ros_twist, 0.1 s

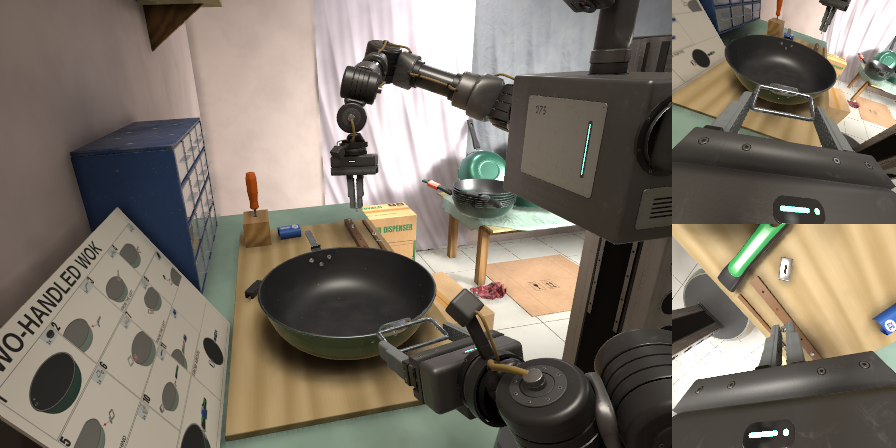R 490 -241 141, 2 15 -99, 90 -43 -5, 7. L 533 313 137, 18 -94 -29, -98 -19 0, 85. Base. Camera 701 727 475, -15 -92 -36, -98 18 -5

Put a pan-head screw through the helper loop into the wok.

right_twist: {linear: {x: 0.046, y: 0.209, z: 0.037}, angular: {x: 0.64, y: 0.02, z: 0.31}}
right_gripper: {position: 0.000}
left_twist: {linear: {x: 0.000, y: 0.000, z: 0.000}, angular: {x: 0.00, y: 0.00, z: 0.00}}
left_gripper: {position: 0.075}
cmd_vel: {linear: {x: 0.000, y: 0.000}, angular: {z: 0.00}}
